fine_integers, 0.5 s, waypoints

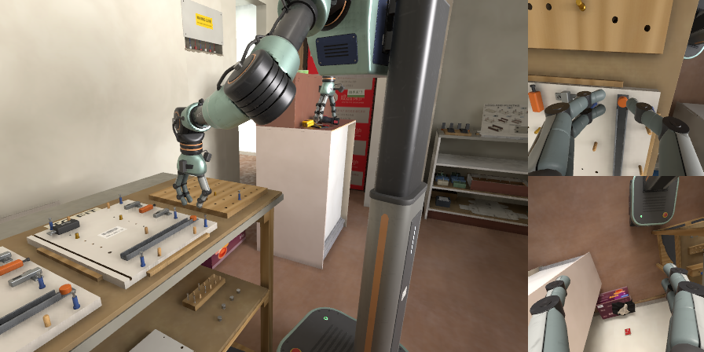R 350 -380 280, 0 0 -100, 0 100 0, 126, tips 0 -75 146, 12 74 147, -12 74 147. L 331 411 84, 9 -2 -100, -97 -22 -9, 28, tips 0 23 145, 12 -22 146, -12 -22 146. Base. Camera -333 864 393, 63 -72 -29, -76 -65 0
35033,-37963,28040,0,-31397,-4,12610,0,-7490,14558,1151,7364,14673,-1152,7364,14673,33099,41147,8352,-24156,19345,-1262,2835,0,2311,14493,1151,-2247,14634,-1151,-2222,14607,0,0,0

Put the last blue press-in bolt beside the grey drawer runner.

35061,-38122,27952,0,-31401,-35,12610,0,-7487,14559,1151,7360,14675,-1151,7360,14675,33251,22534,8593,-24302,19427,-1619,2913,0,2370,14533,1152,-2318,14632,-1151,-2192,14608,13,-9,1
